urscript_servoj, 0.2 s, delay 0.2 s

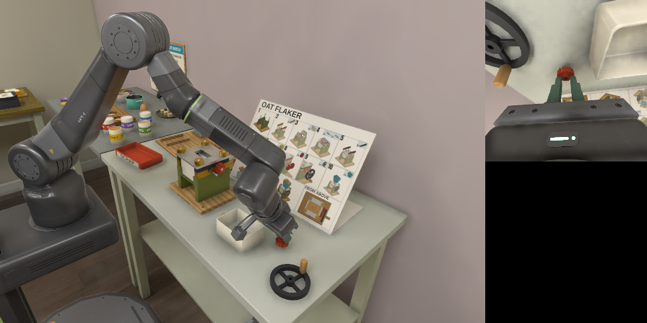R joints 54 53 70 35 45 105, 464 -492 898, 50 1 -87, 2 100 2, 16. Torso joints 477. Base. Camera -20 -872 1431, 59 66 -47, 76 -65 2
servoj([0.9412, 0.9172, 1.2162, 0.6134, 0.7845, 1.8270])
rq_move(217)
set_torso([0.477])
set_base([0.000, 0.000, 0.0000])

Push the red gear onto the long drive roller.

servoj([0.9909, 0.8790, 1.1223, 0.6981, 1.1694, 2.0461])
rq_move(255)
